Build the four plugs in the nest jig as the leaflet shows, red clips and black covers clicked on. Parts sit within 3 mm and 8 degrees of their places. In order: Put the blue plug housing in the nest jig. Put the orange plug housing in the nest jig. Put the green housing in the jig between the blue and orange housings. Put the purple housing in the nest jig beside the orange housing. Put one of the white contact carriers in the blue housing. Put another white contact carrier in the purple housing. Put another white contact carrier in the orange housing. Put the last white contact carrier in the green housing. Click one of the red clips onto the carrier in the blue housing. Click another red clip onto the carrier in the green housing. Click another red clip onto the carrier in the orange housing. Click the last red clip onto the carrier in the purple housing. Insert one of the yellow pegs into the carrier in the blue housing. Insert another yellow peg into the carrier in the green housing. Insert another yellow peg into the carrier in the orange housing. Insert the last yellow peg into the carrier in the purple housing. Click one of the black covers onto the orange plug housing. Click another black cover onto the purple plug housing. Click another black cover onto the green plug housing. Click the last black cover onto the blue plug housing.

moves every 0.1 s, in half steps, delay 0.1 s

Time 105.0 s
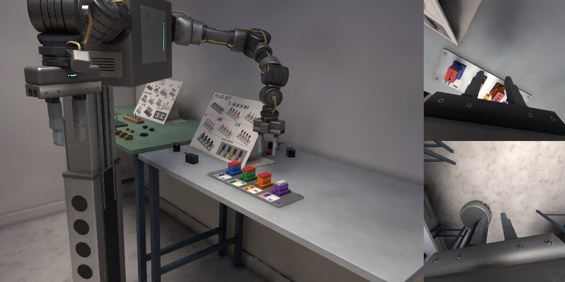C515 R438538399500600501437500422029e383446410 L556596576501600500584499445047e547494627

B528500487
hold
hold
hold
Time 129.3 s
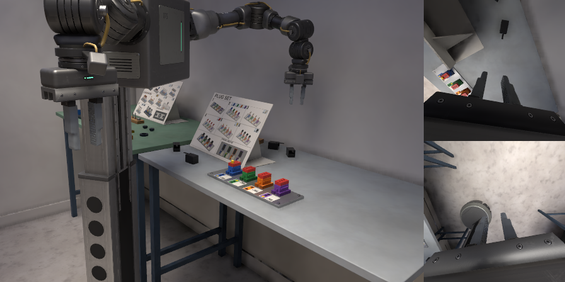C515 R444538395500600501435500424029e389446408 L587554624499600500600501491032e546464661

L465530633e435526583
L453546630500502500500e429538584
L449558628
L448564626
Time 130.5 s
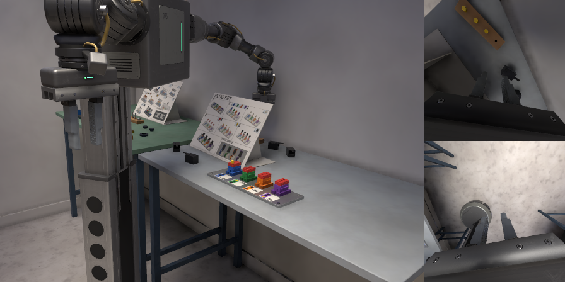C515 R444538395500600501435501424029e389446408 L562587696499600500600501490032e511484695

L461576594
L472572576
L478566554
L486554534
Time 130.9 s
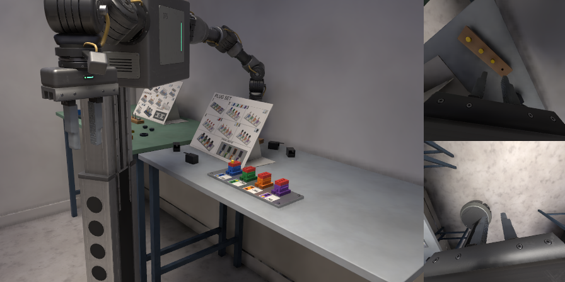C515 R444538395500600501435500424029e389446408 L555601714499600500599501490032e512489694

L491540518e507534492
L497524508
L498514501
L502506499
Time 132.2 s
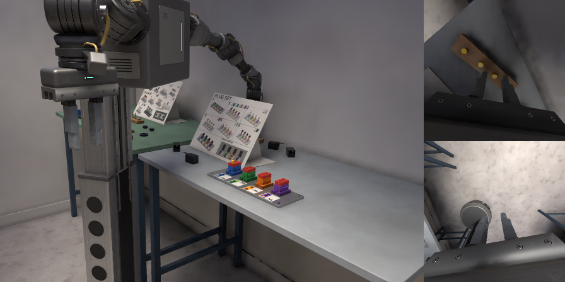C515 R444538395500600501435500424029e389446408 L553612717499600500600501490032e515498691

L501514502501500497468
L500506500
hold
hold
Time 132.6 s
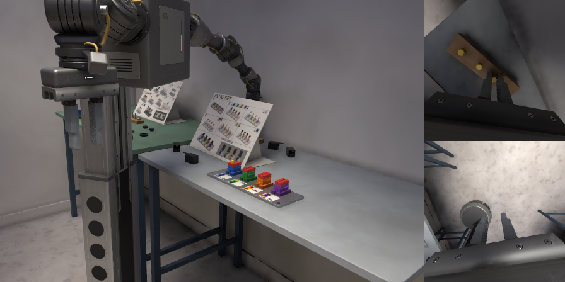C515 R444538395500600501435500424029e389446408 L553615717500600500600500490012e516500690

L500496500
L500476500
L503456494
L519440459
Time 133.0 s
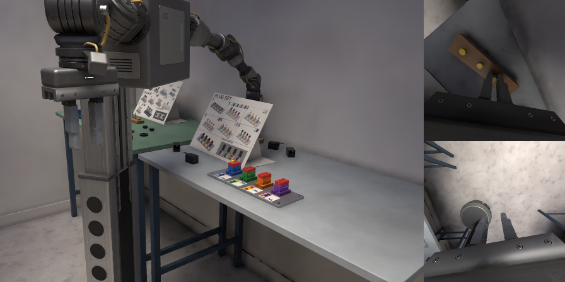C515 R444538395500600501435500424029e389446408 L553612717501600500600499490011e515499690

L536440416
L549452382
L559470366
L562484360499500503500
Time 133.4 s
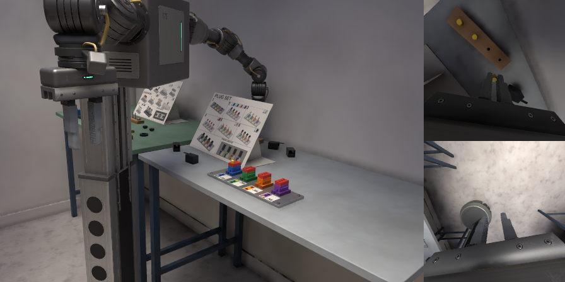C515 R444538395500600501435500424029e389446408 L560602701501600500600499490011e513492693

L564490359e565504460
L562492360e572504452
L562492358500498500500e573504444
L561492356e575508436
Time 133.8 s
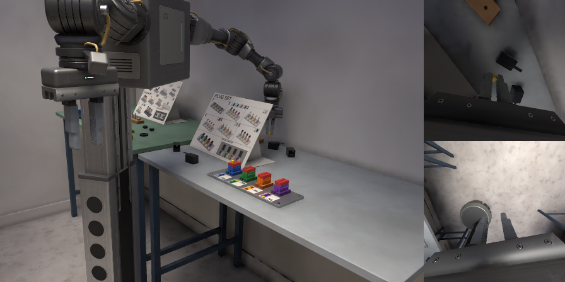C515 R444538395500600501435500424029e389446408 L572600674500600500600500490011e524492686

L561492356
L562494358
L561492356
L556492356500498500500
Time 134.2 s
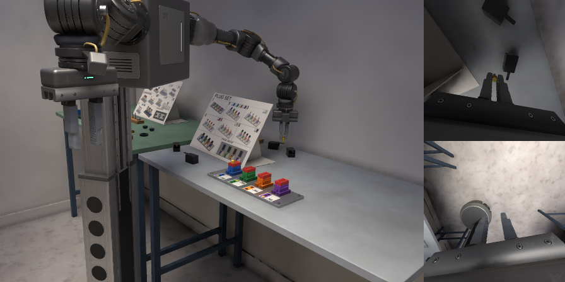C515 R444538395500600501435500424029e389446408 L583599646500600500600500491011e538494673

L549492355
L533492355e559506400
L514490353e550504405
L488490355499498498500e537502420
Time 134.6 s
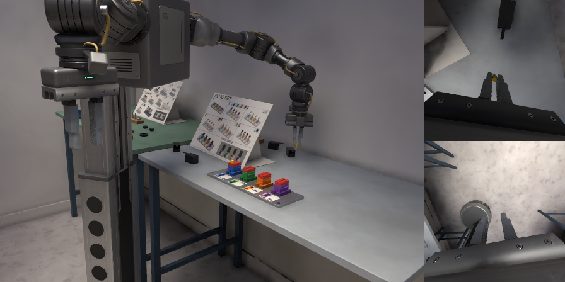C515 R444538395500600501435500424029e389446408 L592597619500600501600500492011e550496654

L461490360
L430490374
L408490388
L389490402
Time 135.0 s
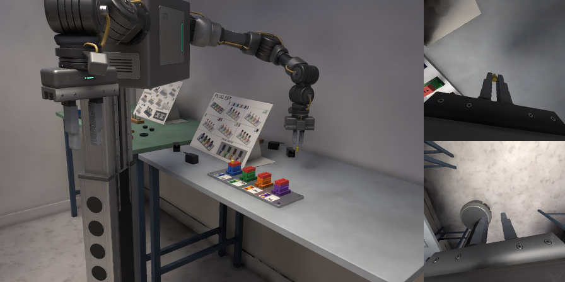C515 R444538395500600501435500424029e389446408 L583595593501600500600499493011e556497640

L378492412499498503500
L370492423e514500448
L367496434e515494443
L375500450e512502440
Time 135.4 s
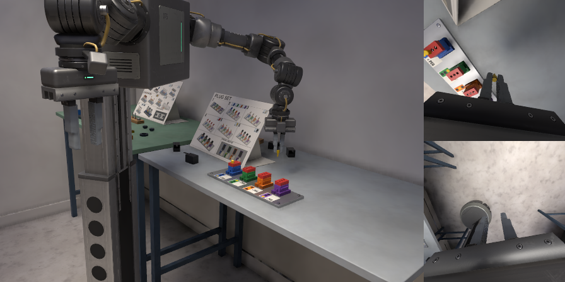C515 R444538395500600501435500424029e389446408 L559594576501600500600499494011e558500633

L388510466e509504439
L411522481e506510450
L437530492
L463534499
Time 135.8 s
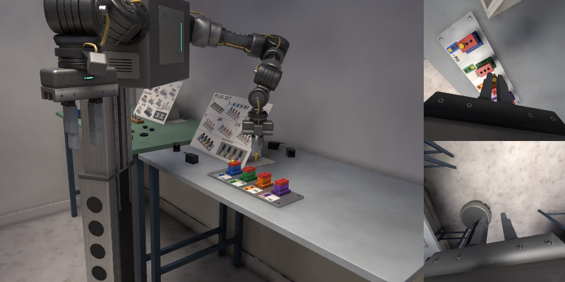C515 R444538395500600501435500424029e389446408 L539596570500600500600500494011e560500621

L483530502
L495520503
L498510501
L500504500
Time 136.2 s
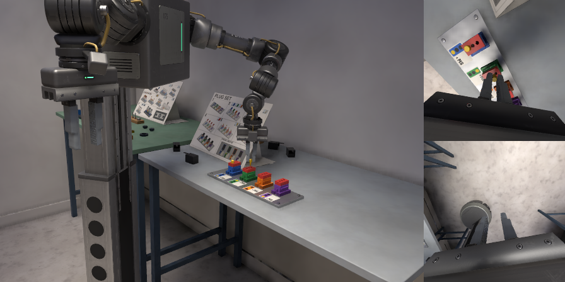C515 R444538395500600501435500424029e389446408 L536601570500600500600500494011e559505620

hold
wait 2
L503500501
L507500501
L506504499
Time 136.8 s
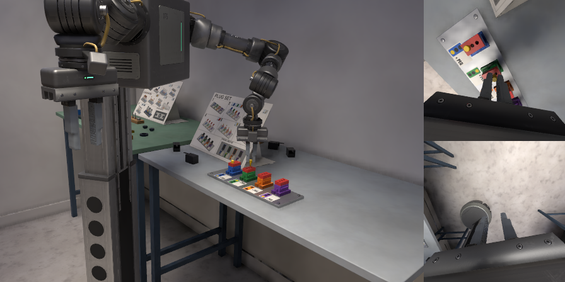C515 R444538395500600501435500424029e389446408 L536601570500600500600500494011e559505620

L504508500
L500512500
L501514502
L500516500
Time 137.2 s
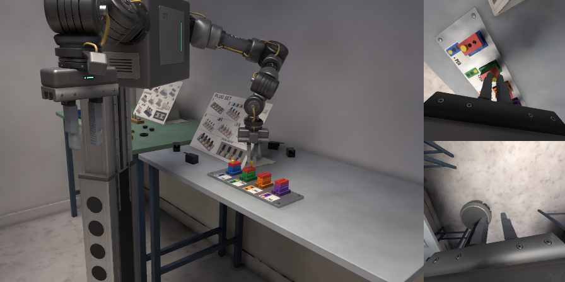C515 R444538395500600501435500424029e389446408 L537603570500600500600500494011e559506620

L500516500
L500514500
L500512500
hold
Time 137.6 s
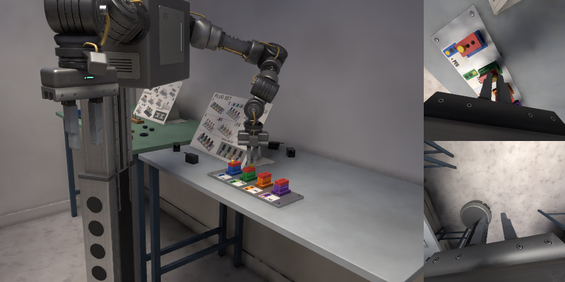C515 R444538395500600501435500424029e389446408 L537606570500600500600500494011e558508620

hold
hold
L500500500500500500513
hold
hold
